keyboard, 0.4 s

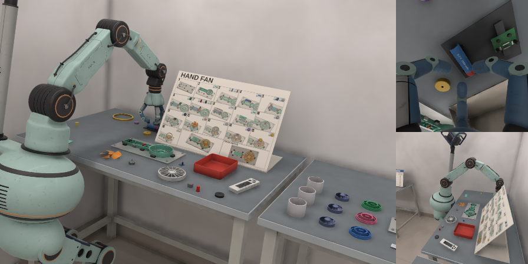R -159 610 1988, 0 100 0, 99 0 -12, 37, tips 0 -26 132, 22 13 133, -23 13 132. Base. Camera 646, 3 30 95, 100 -9 0

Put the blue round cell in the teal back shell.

> a2 f20 w1
